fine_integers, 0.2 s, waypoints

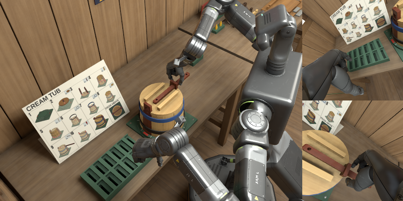R 392 -9 209, -15 11 -98, 95 -25 -18, 19, tips 15 23 124, 15 71 125, 6 43 73, -10 39 63, -22 40 58. L 319 418 232, 0 0 -100, -100 1 0, 59, tips 15 4 124, 15 -97 126, 6 -44 74, -10 -40 66, -21 -39 60. Base. Camera 29 879 1146, 33 -58 -74, -89 -45 -4
39233,-863,20859,-23509,-17941,751,1935,1495,2285,12395,1493,7126,12504,645,4314,7260,-1008,3938,6319,-2186,3983,5777,31855,41782,23234,22145,-22269,-13,5933,1490,384,12424,1532,-9742,12576,604,-4357,7446,-968,-4034,6581,-2147,-3893,5981,0,0,0

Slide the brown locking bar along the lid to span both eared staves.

39422,-86,23692,-23684,-18084,583,1949,1509,2267,12398,1486,7107,12499,645,4314,7460,-1011,3957,6473,-2213,4056,5777,31853,41789,23241,22148,-22273,-7,5926,1487,356,12421,1506,-9675,12569,605,-4366,7416,-970,-4036,6535,-2130,-3899,5952,3,-7,-3
